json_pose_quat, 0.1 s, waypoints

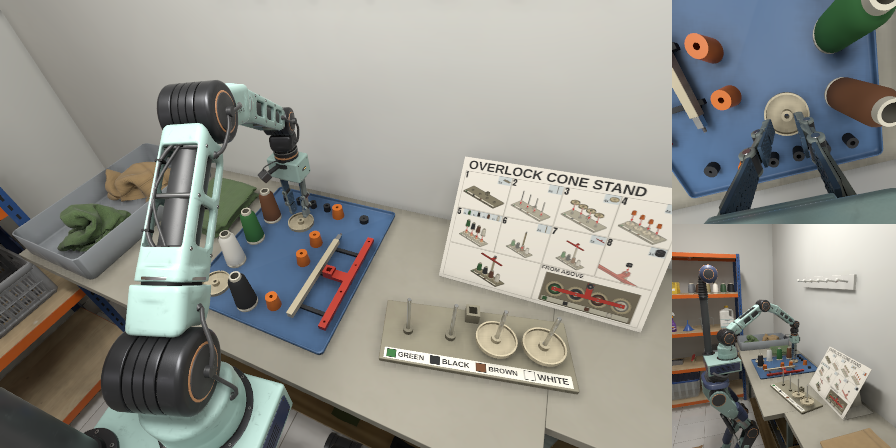R 629 99 68, 0 0 -100, 18 98 0, 34. Base. Camera -94 -318 757, 67 29 -68, 29 -95 -11
{"arm": {"position": [0.629, 0.099, 0.068], "rotation": [0.001, -0.088, -0.996, -0.001], "gripper": 0.034}, "base": [0.000, 0.000, 0.000]}

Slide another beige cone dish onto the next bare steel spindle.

{"arm": {"position": [0.631, 0.103, 0.061], "rotation": [-0.001, -0.095, -0.995, 0.000]}}
